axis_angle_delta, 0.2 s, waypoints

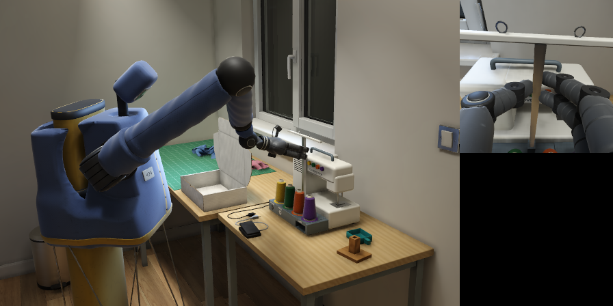R 714 296 313, 79 53 -32, 56 -83 1, 6, tips 0 -14 176, 15 14 178, -15 14 178. Camera 835 -1647 858, -21 94 -27, 98 21 -4

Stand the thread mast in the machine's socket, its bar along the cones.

position: 0.0 -0.1 -1.4; rotation: -0.33 0.19 0.93 0.5; gripper: 0.0; thumb: 0.0 2.2 -1.1; index: 0.0 -1.7 -0.8; middle: 0.0 -1.7 -0.8
